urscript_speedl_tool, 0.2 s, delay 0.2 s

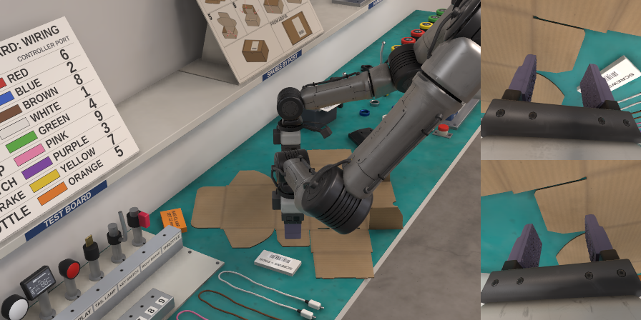R 94 965 1630, 0 100 -6, -5 -6 -100, 60. L 78 965 1323, 0 100 6, -5 6 -100, 60. Base. Camera 1816, -3 51 86, 100 5 0

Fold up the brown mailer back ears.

speedl(in_tool([-0.002, 0.000, 0.056, 0.00, 0.00, 0.00]), a=5) # right
rq_move(93) # right
speedl(in_tool([0.000, 0.004, 0.060, 0.00, 0.00, 0.00]), a=5) # left
rq_move(92) # left
set_base([0.000, 0.000, 0.00])
